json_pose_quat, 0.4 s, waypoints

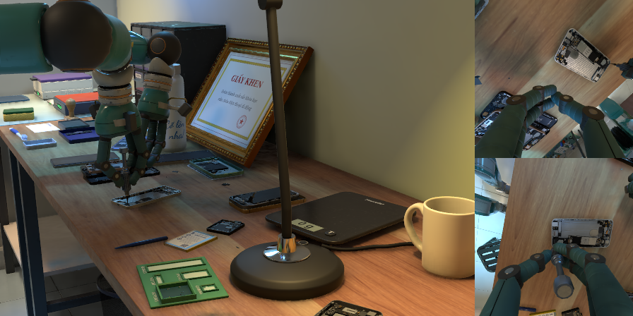R 496 -111 61, 5 9 -99, 94 34 8, 3, tips 0 -10 145, 12 8 146, -12 12 145. L 581 20 56, -28 -12 -95, -70 -65 29, 0, tips 0 4 145, 12 -4 146, -12 -5 146. Base. Camera 172 -1256 391, 43 87 -25, 90 -45 -2
{"right": {"position": [0.496, -0.111, 0.061], "rotation": [0.003, -0.570, -0.820, -0.051], "gripper": 0.003, "thumb": [0.000, -0.010, 0.145], "index": [0.012, 0.008, 0.146], "middle": [-0.012, 0.012, 0.145]}, "left": {"position": [0.581, 0.020, 0.056], "rotation": [0.115, 0.903, -0.399, -0.106], "gripper": 0.000, "thumb": [0.000, 0.004, 0.145], "index": [0.012, -0.004, 0.146], "middle": [-0.012, -0.005, 0.146]}, "base": [0.000, 0.000, 0.000]}

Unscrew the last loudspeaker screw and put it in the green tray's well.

{"right": {"position": [0.498, -0.115, 0.059], "rotation": [0.019, -0.290, -0.956, -0.043], "gripper": 0.000, "thumb": [0.000, 0.009, 0.135], "index": [0.012, -0.002, 0.142], "middle": [-0.012, -0.009, 0.135]}, "left": {"thumb": [0.000, 0.003, 0.144], "index": [0.012, -0.003, 0.146], "middle": [-0.012, -0.004, 0.145]}}
